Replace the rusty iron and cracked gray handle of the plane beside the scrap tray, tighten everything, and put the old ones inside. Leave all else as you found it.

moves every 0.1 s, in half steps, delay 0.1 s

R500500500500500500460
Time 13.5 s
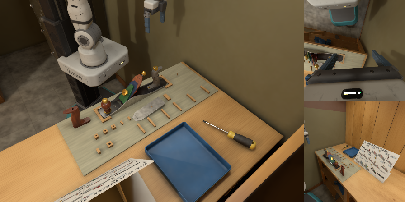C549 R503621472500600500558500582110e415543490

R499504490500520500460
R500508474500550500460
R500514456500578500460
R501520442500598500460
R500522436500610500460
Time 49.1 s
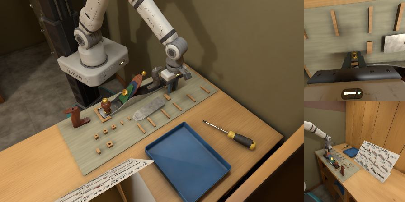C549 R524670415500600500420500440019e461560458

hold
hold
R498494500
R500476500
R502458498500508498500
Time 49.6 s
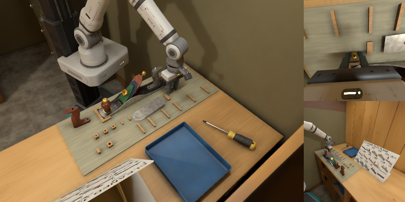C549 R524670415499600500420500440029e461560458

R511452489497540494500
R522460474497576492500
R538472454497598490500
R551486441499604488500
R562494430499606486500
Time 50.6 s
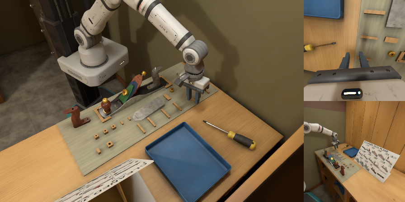C549 R547661389513599491433515573029e469570448

R571512417510604477500
R571512417512604477500
R567510419514602475500
R565510426514600475500
R554508437512586477500
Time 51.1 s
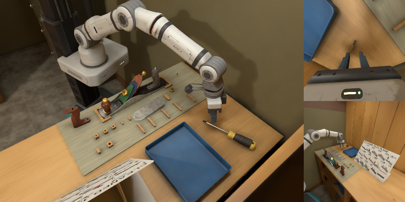C549 R564664368521597486520510597029e481590436

R540504452510568481500
R522500474507540487500
hold
hold
R500498500
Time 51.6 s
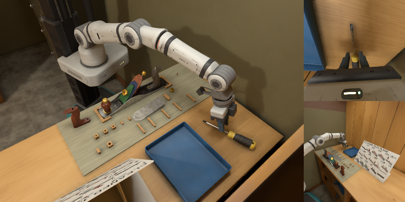C549 R572665360525595482558500581029e486606430

hold
R500500500500500500500
R500502500500500500491
R504512498
R509526493500502502500
R509530493
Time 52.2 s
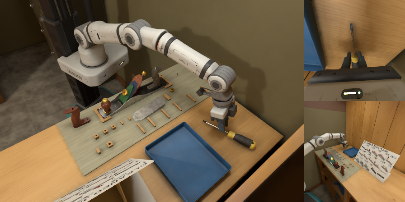C549 R572666359525595482558500582020e486607429

R508526495
R502510498
hold
R500500500
hold
R500500500500500500493
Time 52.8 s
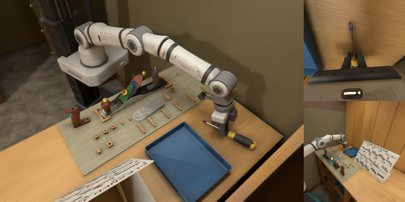C549 R574670358524595482559500581020e488613428

hold
R500498500500500500494
R500498500500500500495
hold
R500500500500500498497
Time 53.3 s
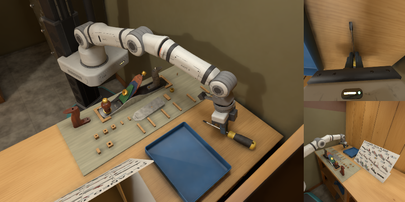C549 R574670358524595482559500581006e488613428

hold
hold
R498496500500498502504
R498476502500494502500
R497454508500484504500
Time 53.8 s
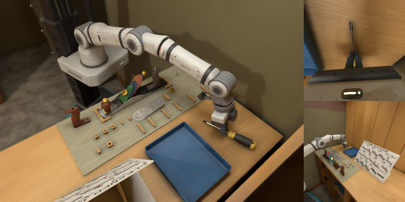C549 R574670358524595482558500581005e488613428

R487442535499450512500
R474448567498416522500
R463460598500400522500
R454470613504400520500
R451482619505402516500
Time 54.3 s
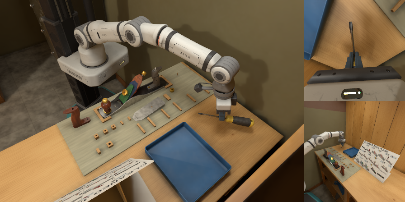C549 R569659370519598493511505599005e486601432

R451488621507404511500
R451496621509406507500
R451500621511406505500
R453506621514406503500
R453512621516402499500
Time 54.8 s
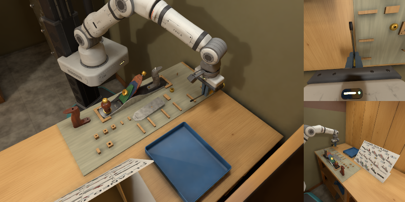C549 R557657400508599511432498574005e478579446

R455522615520398494500
R459532602521400490500
R474538567519422490500
R487540535513448493500
R495538511508474495500
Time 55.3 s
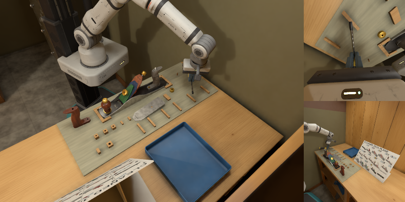C549 R546663426498596528400498499005e475571454

R498534504
R498520500
hold
hold
R500504500498500502539
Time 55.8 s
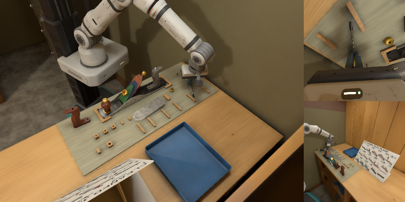C549 R546669428496595531401500488005e477574452

hold
hold
hold
hold
hold
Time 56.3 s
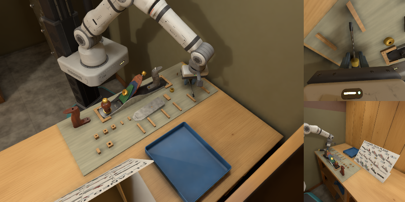C549 R546670428495595531401499488032e477574452

hold
hold
R500486496
R501466488
R500450496496500498500
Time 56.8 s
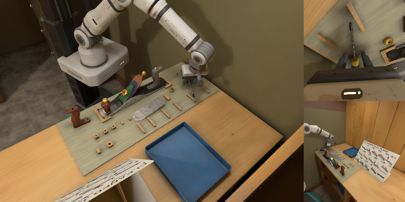C549 R546668427495595531401499488044e477574452

R498446520486500497500
R493460559476500496500
R488486589472500497500
R487504598474500496500
R490508581478500498500
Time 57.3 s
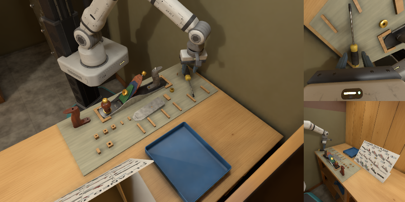C549 R544660439498599515401500488044e470564463

R493504553486500497500
R498502524494500499500
hold
hold
hold
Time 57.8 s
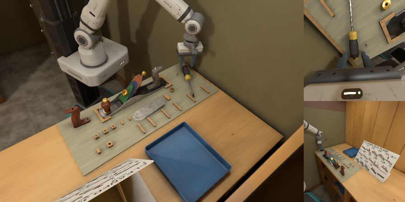C549 R543661449499600506401500488044e466559472

R500518500
R500536500
R500544500
R500534502
R500520502498500500500
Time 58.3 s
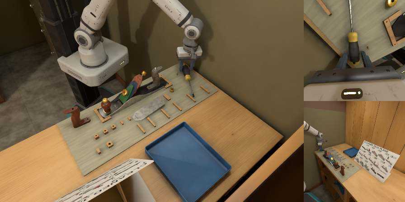C549 R543667448499600506401500488044e469561471

hold
hold
hold
R500500500500500500460
R500500500500500500460
R500500500500500500460
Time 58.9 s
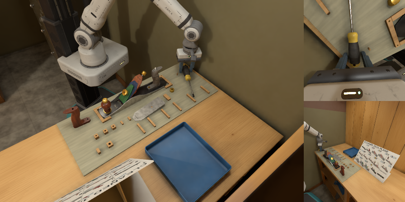C549 R543669449499600505401500488040e470562471

R500498500500500500465
hold
hold
R498486500
R498462500502498502500
R483438508509492505500
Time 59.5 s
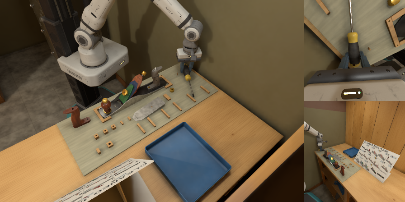C549 R543668449499600505401499488033e470561471

R454424518521482514500
R422422529528476519500
R405428535532474519500
R393436540532476517500
R389440543532476515500
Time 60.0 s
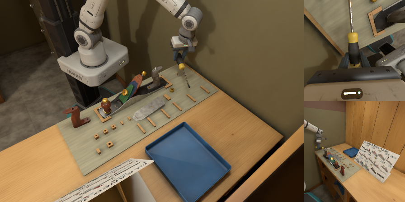C549 R530651454486597521404492473033e460556472

R386446543532476515500
R384450543534478515500
R381456541536478515500
R379462537539476512500
R400482525537478511500
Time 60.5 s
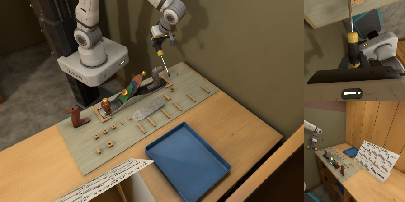C549 R501638465469585543413492452033e444549476

R438510504531482509500
R475524492523488508500
hold
hold
hold
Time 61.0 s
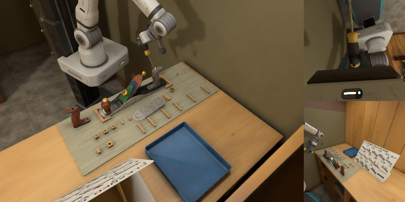C549 R487639467457570557420500440033e444549473

hold
R504510496500500500506
R509514491498500498500
R518502480489500493500
R523482472478500484500
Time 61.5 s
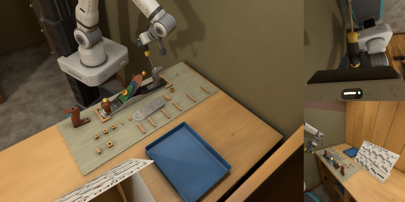C549 R488640466457571556420500440033e445549472

R530468459468500475506
R537464448463498471500
R541466442461498470500
R543470442461500470506
R545476440459500470500
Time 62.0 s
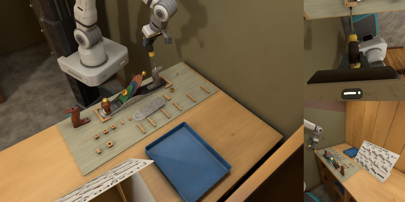C549 R496633456473589536420500440032e437546477

R545480440459500472500
R539488446463500473500
R532492457470500477500
R523496468478500484500
R516498478485500487500
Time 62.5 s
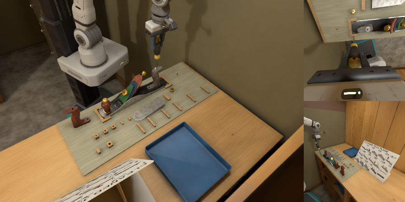C549 R506629442495600506420500440032e431545481

R509498487
R504498496496500496500
hold
hold
R502474498498516498490
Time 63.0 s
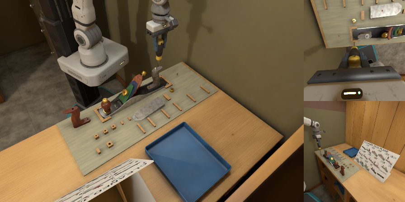C549 R508629439500600500420500440032e430545482

R505444493498536498500
R511416489500568498500
R514404483502598498500
R518400474502614500500
R515404464502618500500
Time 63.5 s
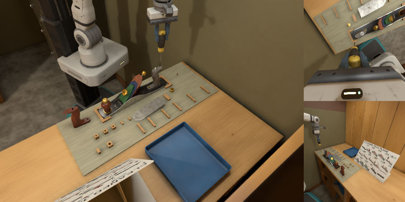C549 R510614437501600499402501480031e429544482

R514422453500618500500
R509446441500618500500
R500486432502618500500
R491522427502618498500
R482552433500618498500
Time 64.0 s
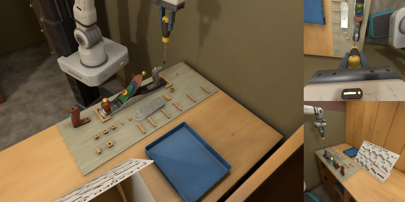C549 R513597424500600499433500574031e436546476

R476570442500618500500
R472578454500618500500
R469578465500618500500
R464568483500616500500
R464552499500608498500
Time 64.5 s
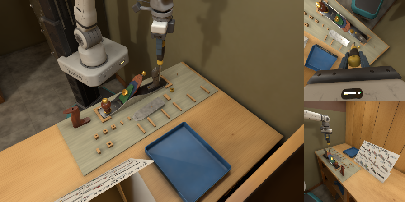C549 R507614410500600499531501595031e437547471

R467530515500580498500
R472512527500546500500
R475504532500520500500
R477504530
R484502520
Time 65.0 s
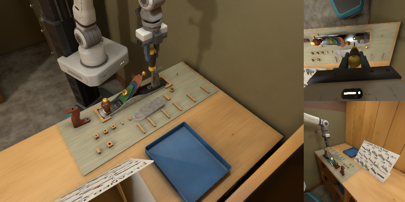C549 R499622414500600499579500561031e431546475

hold
hold
hold
R498498500502500502500
R498500502
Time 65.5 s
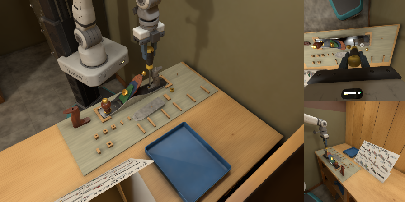C549 R497623416500600499580500561031e429545477

R497504506
R495506509
R497504506
R498504500
R502502498
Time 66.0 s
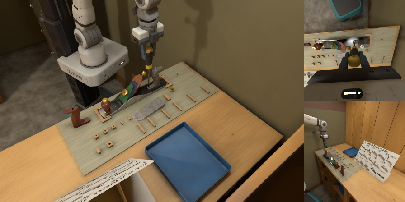C549 R496624418500600500580500561031e429545477

R502500496
R504500496
R504502496
R504502496
R503500494
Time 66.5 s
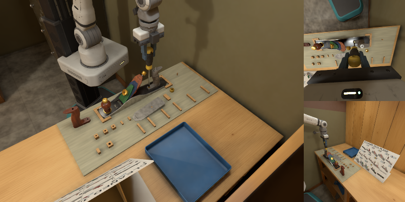C549 R497624417499600501580500561031e430545477

R505498493
R502500496498496498500
R498500504496488498500
R495502507496486496500
hold
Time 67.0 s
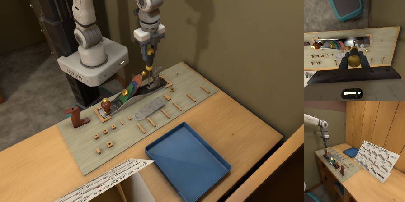C549 R497624417499600501577500563031e431545476

hold
hold
hold
R500500500500452500500
R500502498500404500500
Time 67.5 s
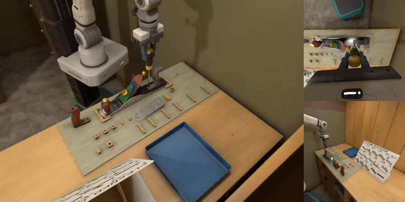C549 R496624417500600500575500566031e430545477

R500502498500380500500
R500502498500380500500
R500502498500380500500
R500502498500378500500
R500502498500378500500
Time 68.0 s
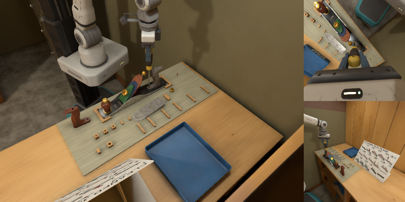C549 R496624417500600500490500599031e430545477

R502502498500378500500
R502502498500378502500
R502502498500378502500
R502502500500380500500
R502502500500380500500
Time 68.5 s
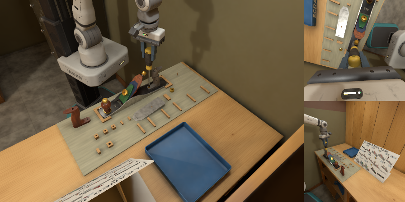C549 R497624416500600500407500538031e430545476

R502502500500378500500
R502500500500386500500
R500492500500434500500
R500484500500492500500
R500482500498556500500
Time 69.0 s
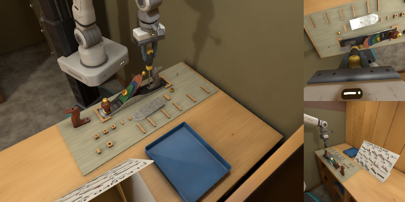C549 R497624416500600501414500449031e430545476

R498490500498600500500
R498498500500622500500
R496500500500626500500
R498500502500626500500
R498500502500626500500
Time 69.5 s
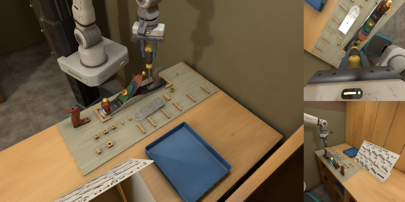C549 R497622416500600500403500526031e430545477

R500500502500628500500
R500502502500628500500
R500502502500628500500
R500502502500626500500
R500502500500626500500
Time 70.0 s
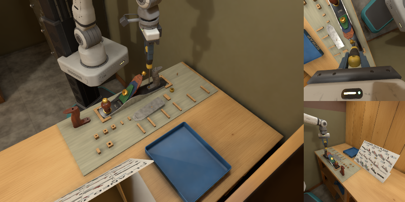C549 R497622417499600500482500598031e430545477

R500502500500628500500
R500502500500628498500
R500504500500618498500
R500504500500576500500
R500504500500532500500
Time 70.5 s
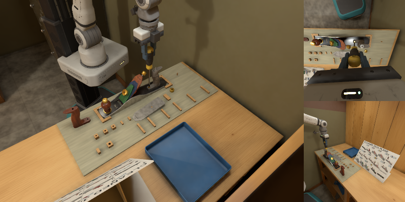C549 R497623417500600500579500561031e430545477

R500504502
R498502504
R499502506
R497502506
R497502506
